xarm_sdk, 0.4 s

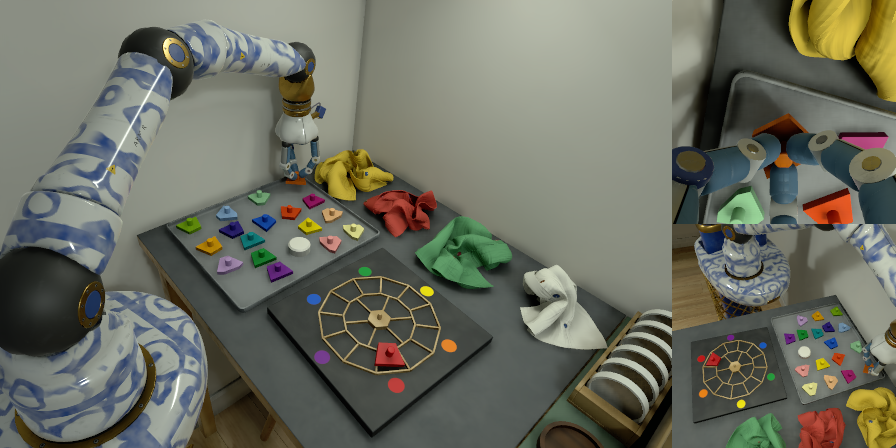R 660 129 51, 1 0 -100, -48 -88 0, 7, tips 0 -11 146, 9 5 146, -11 6 146. Base. Camera -47 -406 611, 67 40 -62, 55 -83 6
arm.set_servo_cartesian([660.3, 129.0, 51.5, -180.0, -0.4, -28.8])
arm.set_gripper_position(41)
arm.move_thumb(0.0, -11.2, 146.2)
arm.move_index(9.4, 5.1, 146.3)
arm.move_middle(-10.8, 6.0, 146.0)
base.move(0.0, 0.0, 0.0)

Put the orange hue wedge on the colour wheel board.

arm.set_servo_cartesian([621.3, 55.2, 74.3, -180.3, -0.1, -16.0])
arm.set_gripper_position(0)
arm.move_thumb(0.0, -3.4, 142.4)
arm.move_index(-1.5, -1.2, 140.0)
arm.move_middle(-0.3, 0.5, 140.0)
base.move(0.1, 0.1, 0.0)
